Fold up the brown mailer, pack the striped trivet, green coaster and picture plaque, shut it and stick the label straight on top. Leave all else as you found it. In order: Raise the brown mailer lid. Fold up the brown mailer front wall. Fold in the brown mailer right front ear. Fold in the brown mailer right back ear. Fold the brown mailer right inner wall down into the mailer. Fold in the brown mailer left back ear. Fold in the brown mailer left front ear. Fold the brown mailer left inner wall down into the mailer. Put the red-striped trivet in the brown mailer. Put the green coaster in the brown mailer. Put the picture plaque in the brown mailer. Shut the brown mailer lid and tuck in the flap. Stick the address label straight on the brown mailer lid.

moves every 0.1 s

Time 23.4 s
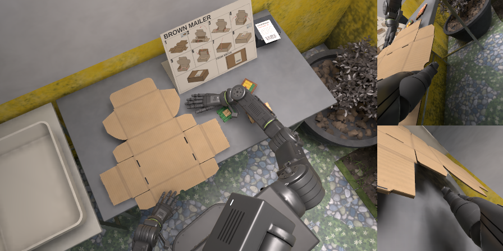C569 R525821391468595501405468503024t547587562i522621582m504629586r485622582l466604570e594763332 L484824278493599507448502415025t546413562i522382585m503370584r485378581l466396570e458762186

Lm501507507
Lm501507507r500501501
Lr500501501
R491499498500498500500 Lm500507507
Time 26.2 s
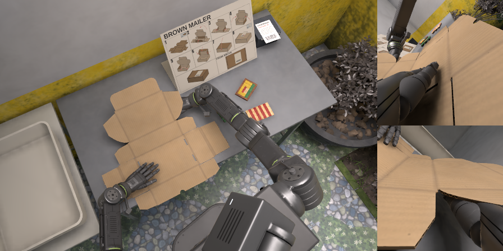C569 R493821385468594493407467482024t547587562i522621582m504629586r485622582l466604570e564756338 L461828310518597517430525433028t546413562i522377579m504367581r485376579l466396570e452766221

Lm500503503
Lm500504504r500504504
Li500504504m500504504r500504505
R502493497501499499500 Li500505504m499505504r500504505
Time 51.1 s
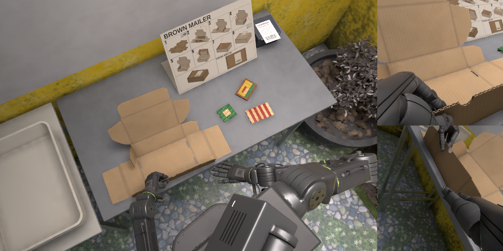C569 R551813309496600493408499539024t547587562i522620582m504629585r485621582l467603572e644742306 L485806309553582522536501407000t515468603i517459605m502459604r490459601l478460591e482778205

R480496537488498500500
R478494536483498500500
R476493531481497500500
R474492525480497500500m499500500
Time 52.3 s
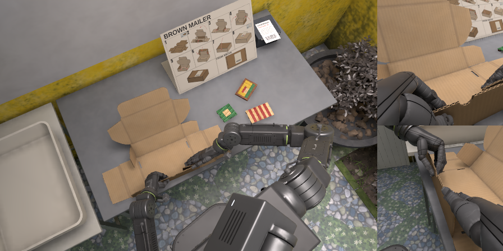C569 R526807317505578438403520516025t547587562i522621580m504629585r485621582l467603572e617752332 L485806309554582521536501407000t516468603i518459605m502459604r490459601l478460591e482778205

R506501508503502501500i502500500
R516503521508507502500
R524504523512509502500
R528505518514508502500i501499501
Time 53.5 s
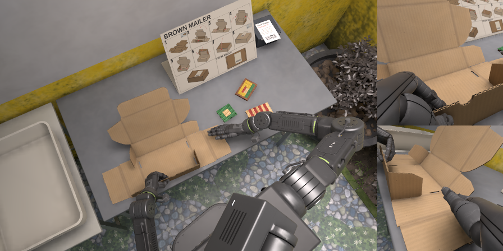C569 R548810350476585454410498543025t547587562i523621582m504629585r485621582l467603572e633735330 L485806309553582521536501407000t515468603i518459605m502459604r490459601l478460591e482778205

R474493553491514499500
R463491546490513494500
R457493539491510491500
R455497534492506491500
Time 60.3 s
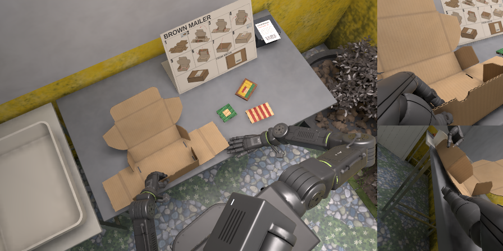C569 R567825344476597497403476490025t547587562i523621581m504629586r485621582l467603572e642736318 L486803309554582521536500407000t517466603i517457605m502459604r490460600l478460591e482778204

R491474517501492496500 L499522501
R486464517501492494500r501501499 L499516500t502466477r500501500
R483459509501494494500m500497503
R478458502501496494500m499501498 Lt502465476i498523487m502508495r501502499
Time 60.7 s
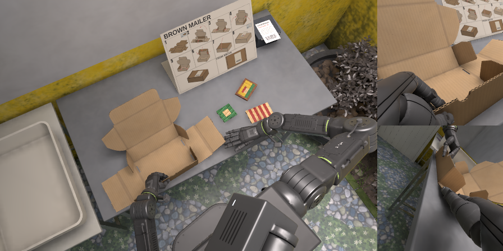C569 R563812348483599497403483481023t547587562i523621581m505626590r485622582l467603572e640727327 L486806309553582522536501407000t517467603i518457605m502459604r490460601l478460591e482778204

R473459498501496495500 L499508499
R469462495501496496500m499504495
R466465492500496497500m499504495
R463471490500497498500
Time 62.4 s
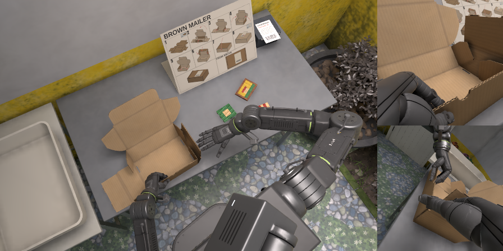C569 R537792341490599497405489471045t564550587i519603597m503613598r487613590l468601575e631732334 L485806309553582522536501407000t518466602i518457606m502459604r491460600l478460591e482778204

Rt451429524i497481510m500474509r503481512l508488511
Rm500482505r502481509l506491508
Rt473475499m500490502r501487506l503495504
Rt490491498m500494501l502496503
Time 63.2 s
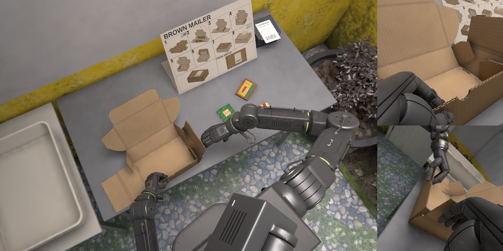C569 R532790343488599498405488470066t513500605i517577606m503580606r489581602l477582589e629735335 L485806309553582522536501407000t518466602i518457606m502459604r491460600l478460591e482778204

R465489511504499504500t500512501i500497501m500498500r500494500l500495502
R464490508506500505500t501529497i500488500m500493499r500495500l500495502
R465493503509502508500t503543490i500478498m500488499
R468497497512504510500t504540485i500476495m500486498
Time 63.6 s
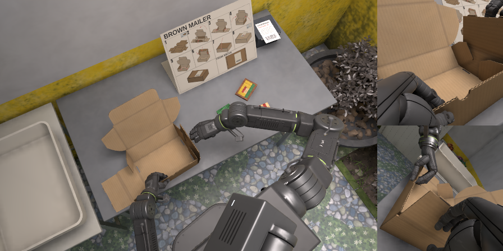C569 R520787346481598506406484470016t514535600i517560605m503569605r489576602l477575592e621743336 L485806309553582522536501407000t518466602i518457606m502459604r491460600l478460591e482778204

R472501492515506512500t499476501i500511499m500503500
R476506490516507513500m500509501
R477509489516508514500m500511501
R478513490517508514500m500508500
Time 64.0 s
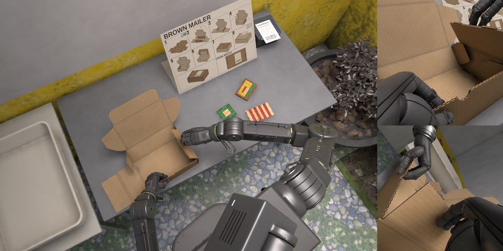C569 R511789343468591527407475474054t513506604i517570605m503576605r489575602l477575592e619751331 L485806309553582522536501407000t518466602i518457606m502459604r491460600l478460591e482778204

R478517491517508513500t500496500i501506500m500501500
R480521492518509511500i501507500m500498500
R482525494518510509500i501507500
R488522495515508506500i501506500
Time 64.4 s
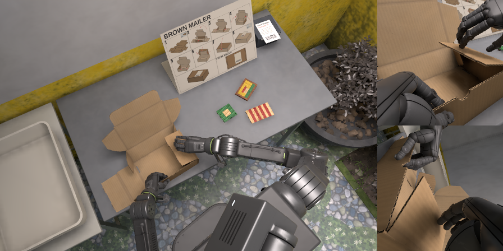C569 R504796342460578549408467478058t513504604i517575605m503575605r489575602l477575592e615766315 L485806309553582522536501407000t518466602i518456606m502459604r491460600l478460591e482778204

R494514497
R497509499
Ri503502500
Ri504502500
Ri504501501 Lt501468479i498521489r500502499
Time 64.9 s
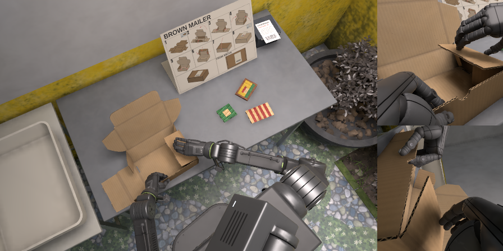C569 R503797341459574554409465479059t513504604i514576605m503575605r489575602l477575592e614769307 L485806309553582522536502407000t518465602i518456606m502459604r491460600l478460591e482778204

Ri505501501 Lt501471483i499515492m502507496
Lt499488496i500495500m501497500r499496501l499499500
Ri506501500 Lt497523505i502468500m499470503r498474504l495490503
Lt495555495i501441489m499444494r497451499l491464500
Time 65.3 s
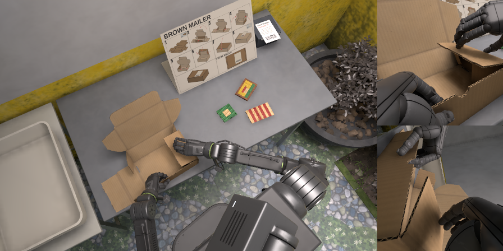C569 R503797341459574554409465479060t513504604i516578605m503575605r489575602l477575592e613770307 L486808308553582521536501407006t518467604i518446607m503449606r489452603l476457592e482778204

Ri506498501 Lt496559490i500447485m500443487r499440487l496448488
Ri506495501 Lt496542483i499469486r502458486l500451478
Ri505495501 Lt498520487m501486492l504473483
Ri504494501 Li500494496m500493495r501492495l503490492
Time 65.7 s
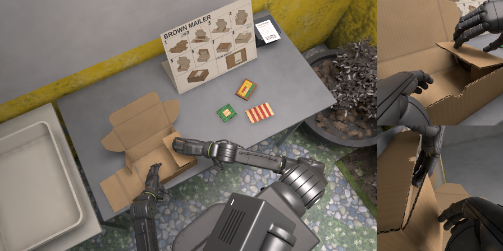C569 R502797342460574554409466479060t513504604i518579605m503575605r489575602l477575592e613770307 L485808309553582521536500407081t513528592i518394592m503393593r490393591l472401576e482778204

Ri504493501 Lt500504497r500496496l503495495
Ri504492501 L498490501500497499500l501496495
Ri503491501 L495475503499493498500t500501499
L489465506498489498500
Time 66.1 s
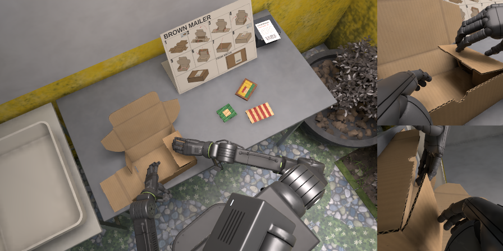C569 R502797342460574554409466479060t513504604i518579605m503575605r489575602l477575592e613770307 L485804309554581522539499408081t513531589i518390590m503389590r490389588l474396572e483779205

Ri503490500 L483464508498486497500
Ri503489500 L477470510498484496500l500498498
L472479511498483496500e495501516
Ri502488500 L469486512498483496500e490500516
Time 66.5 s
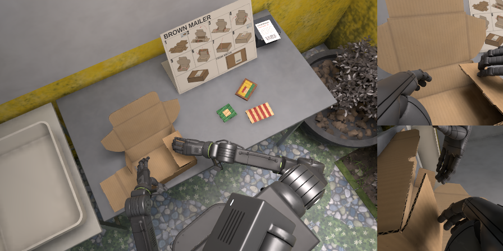C569 R502797342460574554409466479060t513504604i518578605m503575605r489575602l477575592e613770307 L477793313552580530556495417081t513531589i518390590m503389590r490389588l474395570e483779210

Ri502487500 L468492512498483496500e491500516
L467495512498483497500e494500518
Ri502487501 L468496512498484497500e488498516
Ri502486501 L475497510498487498500e485496511
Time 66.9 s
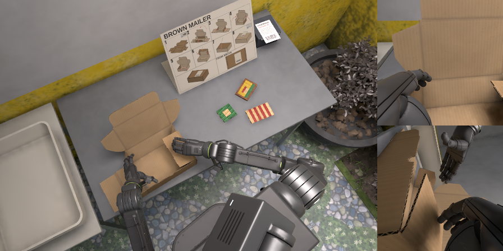C569 R502797342460574554409466479059t513504604i518577605m503575605r489575602l477575592e613770307 L467791318549579537570490429081t513531589i518390590m503389590r490389587l474395569e480779216

L486498505
hold
Ri502486500 L499499500
Ri502485500
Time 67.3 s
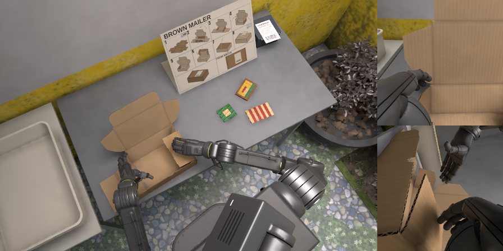C569 R502797342460574554409465479059t513504604i518577605m503575605r489575602l477575592e613770307 L461790320547578540575488435081t513531589i518390590m503389590r490389587l474395569e477778218

hold
L499504499
L496511499
Ri501484499 L495515499
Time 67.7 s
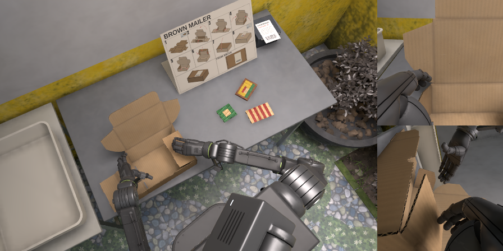C569 R502797342459574554409465479059t513504604i518576605m503575605r489575602l477575592e613770307 L460793320547578540575488435081t513531589i518390590m503389590r490389587l474395569e477778217

L497515500
L501511497500501500500
L506507493
L508505490500502500500
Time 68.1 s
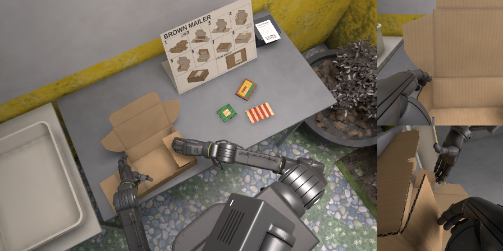C569 R502797341459574554409465479058t513504604i517574605m503575605r489575602l477575592e613770307 L460796319548578540575488435081t513531589i518390590m504388590r490389587l474395569e477778216

L510505489500503500500
Ri502487500 L510506488501503501500m498503503
L511507488501503502500m497506504
L511509488502503502500m497507505
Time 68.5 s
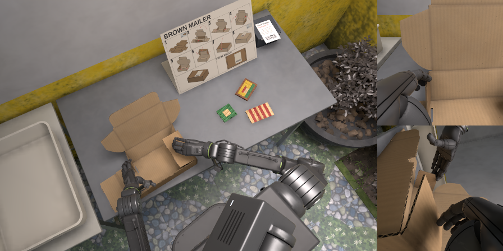C569 R502797341460574554409466479057t513504604i518572605m503575605r489575602l477575592e613770307 L464798315547579540573490432081t513531589i518390590m504388590r490389587l474395569e479778210

Ri502489500 L510509489503503503500m499503502
Ri502490500 L509511490504502504500
Ri502491500 L508512490505502505500m501502501
R501505500 L507511492506502506500i497501500
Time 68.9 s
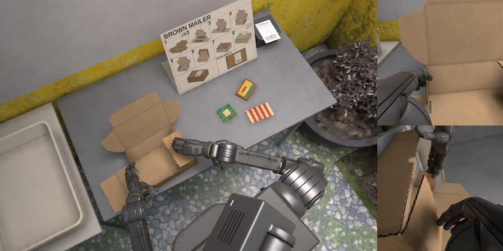C569 R502797341460574554409466479057t513504604i518572605m503575605r489575602l477575592e613770307 L467802311544579543571499429081t513531589i520390590m501388590r490389587l474395569e482778204

R498505498i502492500 L505510496508501508500i496501500
R495505497500501498500 L502510499510501510500m502503502
R494505497i503494500 L501510500511500510500i497499499m503503502
R495505497i503497501 L500510500511500511500m503504502
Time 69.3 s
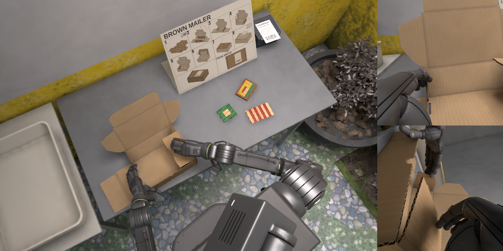C569 R501797341460574554408465480054t513504604i517567605m503575605r489575602l477575592e611771306 L467805311535578552569516429081t513531589i518391591m502389591r489389587l474395569e485778199

Ri503500501 L500511500511500511500
R498506499i504502501 L499511500509500509500i498498498m503503501
Ri504504500 Lm502501500
Ri504503500 Li501500500m500498499
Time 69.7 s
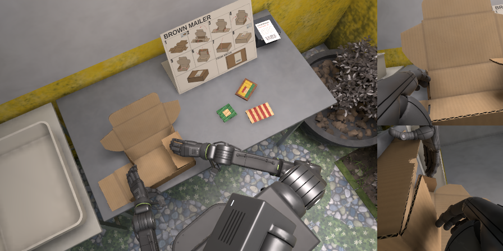C569 R500797341460574554408466480055t513504604i518569606m503575605r489575602l477575592e611772306 L467808311527576559567529432081t513531589i516390589m505392592r489389587l474395569e488778197

Ri503504500 Lm499497499
Ri502504500
Ri502505500 Li501500500
hold
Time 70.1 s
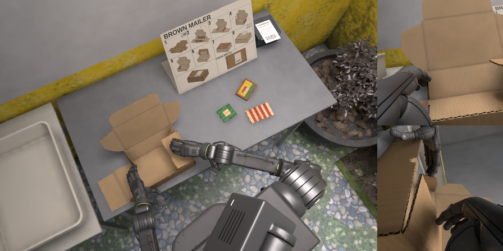C569 R500798341461574554408466480058t513504604i519574606m503575605r489575602l477575592e610772306 L467808311527576559567529432081t513531589i517390589m504389591r489389587l474395569e488777196

Ri501503500
Ri500502500 L500500501
hold
hold
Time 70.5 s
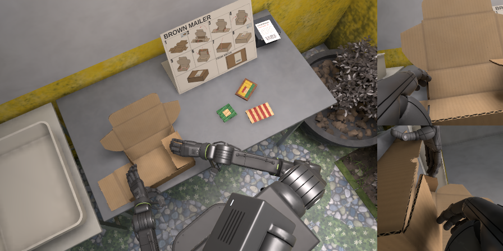C569 R500798341461575554408467479059t513504604i519576606m503575605r489575602l477575592e610772306 L467808311528576559567529432081t513531589i518390589m504389591r489389587l474395569e488778197

Ri500500499
hold
Ri500499500
Ri500499500
Ri500498500 L500502500
Ri500498500 L500503500
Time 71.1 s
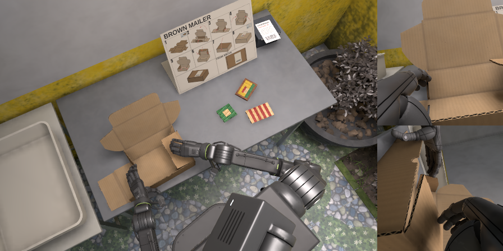C569 R500798341461575554408467479059t513504604i518576605m503575605r489575602l477575592e610772306 L467808311528576559567529432081t513531589i518390589m504389591r490389587l474395569e488778197

L500503499
Ri500497501 Lt499500501
hold
hold
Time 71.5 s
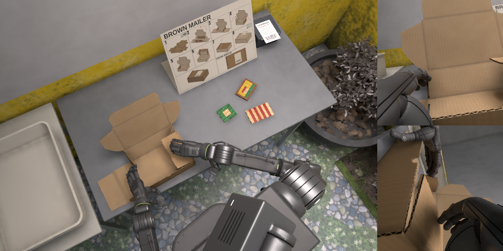C569 R500798340461575554408467479059t513504604i518576605m503575605r489575602l477575592e610772306 L467809311527576559567529432081t512531589i518390589m504389591r490389587l474395569e488778197

Ri500496500 Lt499500500i500500501
L501502500
L501504500
Ri501496501 L501505500
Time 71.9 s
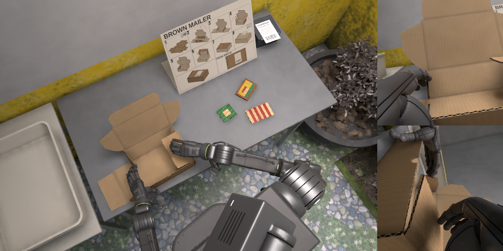C569 R500798340461575554408467479059t513504604i517576605m503575605r489575602l477575592e610772306 L467809311527576559567529432081t511531589i518389590m504389591r490389587l474395569e488778197

hold
hold
L500504501t499499499i499501500
hold
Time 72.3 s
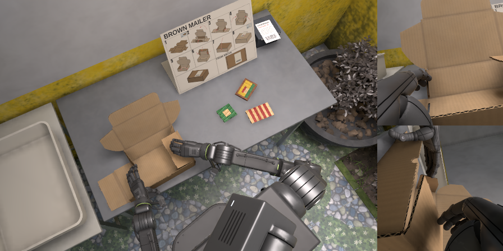C569 R500798340461574554408467479058t513504604i517575606m503575605r489575602l477575592e610772306 L467809311527576559567530431081t511531589i518389589m504389591r490389587l474395569e488778197

Ri501496500 Li498502501
Ri501495500 Lt501500500
L500502500501500498500t502500500
Ri501495500 L500494500500500497500t502500500
L499484500499500496500
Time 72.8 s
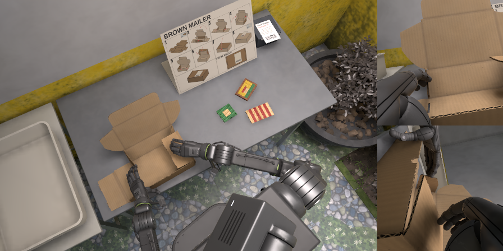C569 R500798340461574554408467479058t513504604i517575605m503575605r489575602l477575592e610772306 L467809311527576558567529431081t513531588i517391590m504389591r489389587l474395569e488778197

L498475501497500495500t502500501i500499500
L496472503495499494500t500500501i501499499
Ri501496500 L493472508493499492500t501500500
L489474513491499490500t499500500
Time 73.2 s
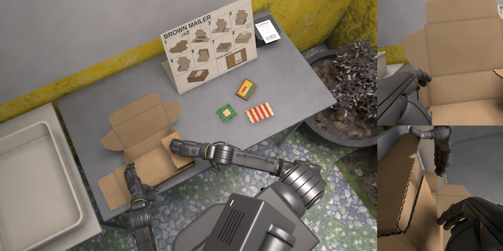C569 R500798341461575554408467479058t513504604i517574605m503575605r489575602l477575592e610772306 L466800312532577554569520431081t514531589i517390590m504389591r490389587l474395569e486778200

L486477516489499488500
L485479516487499487500
L485483515487499487500
L487486513488499488500
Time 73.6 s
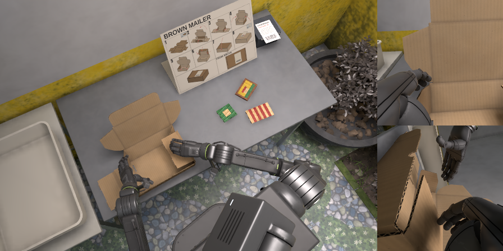C569 R500798341461575554408467479058t513504604i518574605m503575605r489575602l477575592e610772306 L461793318544579543572498430081t513531589i518390589m504389591r490389587l474395569e478778212

L492491508492500492500
L497495503496500496500
hold
hold
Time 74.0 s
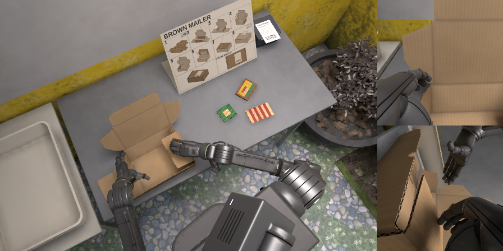C569 R500798341461575554408467479058t513504604i518574605m503575605r489575602l477575592e611772306 L459790320550578538571488431081t513531589i518390589m504389591r490389587l474395569e474777218

hold
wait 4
L502507502
L502514505500499500500
Ri501497500 L502517505
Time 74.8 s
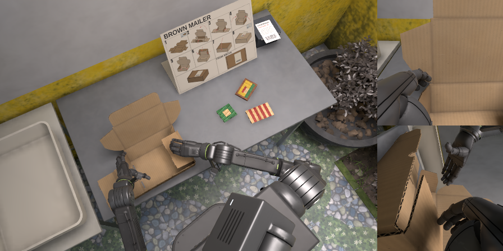C569 R500798341461575554408467479058t513504604i518574605m503575605r489575602l477575592e611772306 L459792320550578538571488431081t513531589i518390589m504389591r490389587l474395569e475778218

L502514502
L504510495500501500500
L507507489
L509506485501502501500
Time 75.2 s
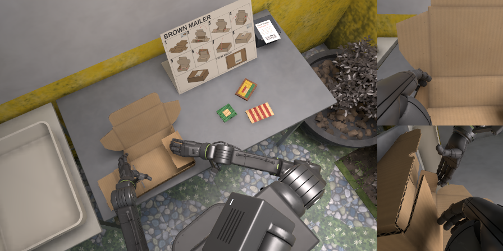C569 R500798341461575554408467479058t513504604i518575605m503575605r489575602l477575592e611772306 L460797320550578538571488431081t513531589i518390589m504389591r489389587l474395569e476778216

Ri501496501 L510507484502503502500m499500500
L510508484503504503500
L511510485504503503500m497501500r500501501
Ri501497500 L510512486505503504500r501501502
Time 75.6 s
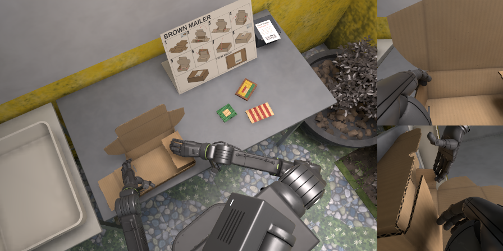C569 R500798341461575554408467479058t513504604i518574606m503575605r489575602l477575592e610772306 L464799314548579539569493428081t513531589i518390589m505389591r489388586l474395569e478778209

R500501499 L509513487506503506500r501502502
R497500497501502500500i501498500 L506513491508502508500m496500500
R495500496500504500500 L503512496509501509500
R496500496500504499500i501500500 L501511498511500509500r502503502
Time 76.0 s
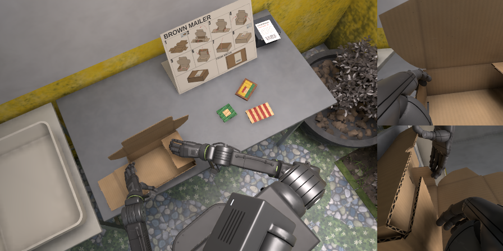C569 R499798340462574555408467481057t513504604i518572606m503575605r489575602l477575592e609773304 L466803311542579545567506426081t517532588i518390589m504389590r488388587l474395569e482778202

Ri501501500 L500513499511500510500t495499501m496500501r502504502
Ri501502500 L501516501512500511500t494499501
R499501500500500500500 L502518502512499512500t490499502r503503502
Rt501503501i500502500 L502519503510499510500t485498503m498499499
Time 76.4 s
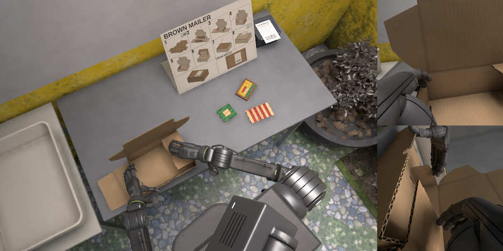C569 R499798339464574556407467483059t511502604i518573606m503575605r489575602l477575592e608774302 L465803310535577554565521427081t531533586i518390589m503391592r488390588l474395569e482777198

Rt502503501i500502500 Lt480498503
Lt474497504m498498498r503502501
Rt503504501 Lt471497504
Rt502505501i500498500m500499500r500496500l500497500 Lt469497504
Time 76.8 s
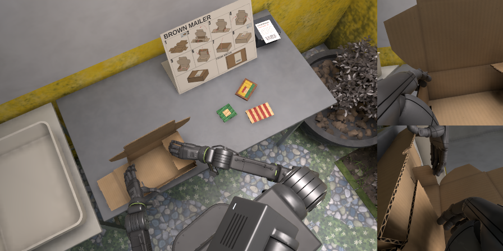C569 R499798339463574556407467483060t511502605i518575605m503575605r489575602l477575592e608774302 L465804310535576555564524427081t534533586i518390589m503390591r489389588l474395569e482776197

Rt502512500i500494500m500497500r500494500l500496500 L501517507504497505500t470495506i500503503m499502502r502504503l501502502
Rt502520499i500490500m500495500l500497500 L500513507501497502500t477494508i500505505m500504504r501505505l501504504
Rt503526497i500487499m500494499l499501499 L499509507498497500500t478494507i500504504m500505504r501505504
Rt503520499i500491500m500497500l499502498 L498505507496498498500t480494507i500506504m499505504r500506504
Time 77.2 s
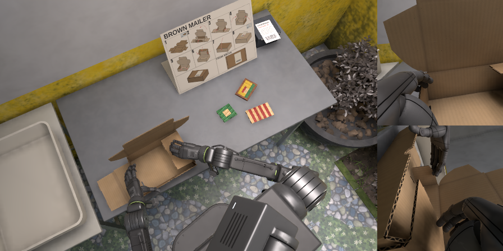C569 R499798339464574556407467483049t510508605i517569605m503570605r489570602l478568593e608774302 L465804310536577552565519427081t531532588i517394594m504393594r489392590l475398573e482777198

R498500501t503513499m500497500r500496500l499499498 L498501505496498497500i500505504m499505504r500506504l500500501
Rt503507499i500498500m500499500 L496498503497498497500m499504503
Rt503503500i501500500m500501500 L494496503498498498500t487494505r501504503l501502502
Rt502505500i501496500m500496500r500495500l500496500 L495497502499499499500t492497502i500503501m499501500r501505503l501505505
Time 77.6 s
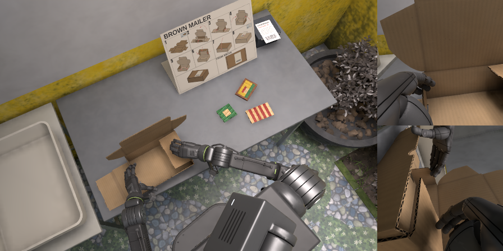C569 R499798340464574556407467483041t511513604i517567605m503568605r489566603l477567591e608774302 L464802311540578547567510426081t518529592i517399597m504398598r489396594l475399574e482778201

Rt502503500i500496500m500496500r500494500l500495500 Lt495495503i500505502m499502500r501508505l501508508
Rt501502500i500497500l500495500 Lt497495503i500505502m499503501r501508505l501507506
L500500500t498495503l500505504
Rt501501500 Li500502501
